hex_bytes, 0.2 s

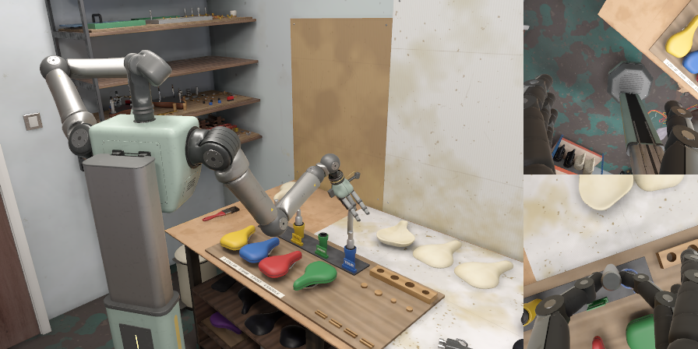R 322 819 1672, 38 91 16, 43 -2 -90, 14, tips 0 -16 144, 23 85 142, 0 15 146, -23 82 144. L -516 521 1824, 0 100 0, 96 0 -29, 126, tips 0 76 145, 23 -74 147, 0 -74 147, -23 -74 147. Base. Camera 1059, -2 36 93, 100 5 0

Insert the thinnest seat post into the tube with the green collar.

6E260E77C7F7805800FEE8008008008008008008008008008008008008007FC801800800800000800800800800800800800800800800800800800800800
